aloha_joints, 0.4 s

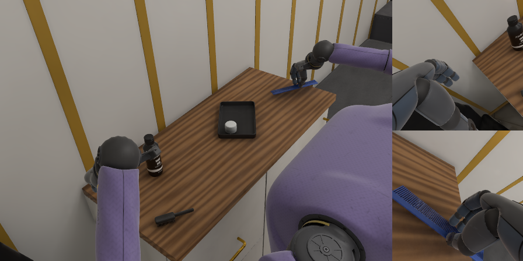R joints 60 80 -49 100 54 -69 55, 536 -537 41, 2 0 -100, 85 -53 2, 11, tips 17 27 105, 26 54 106, 7 54 106. L joints 112 72 -72 113 81 -88 41, 503 359 225, 0 0 -100, -100 0 0, 83, tips 17 11 104, 26 -92 107, 7 -92 107. Torso joints 266. Camera -34 627 822, 55 -56 -62, -75 -65 -8
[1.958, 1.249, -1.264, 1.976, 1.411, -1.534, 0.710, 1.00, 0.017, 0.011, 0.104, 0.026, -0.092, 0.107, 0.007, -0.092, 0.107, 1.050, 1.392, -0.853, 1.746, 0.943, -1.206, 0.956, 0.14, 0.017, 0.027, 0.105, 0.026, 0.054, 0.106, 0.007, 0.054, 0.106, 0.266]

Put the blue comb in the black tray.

[1.958, 1.249, -1.265, 1.976, 1.411, -1.534, 0.710, 1.00, 0.017, 0.011, 0.104, 0.026, -0.092, 0.107, 0.007, -0.092, 0.107, 1.115, 1.305, -0.821, 1.806, 1.006, -1.245, 0.747, 0.00, 0.018, 0.040, 0.101, 0.026, 0.044, 0.102, 0.007, 0.050, 0.104, 0.266]
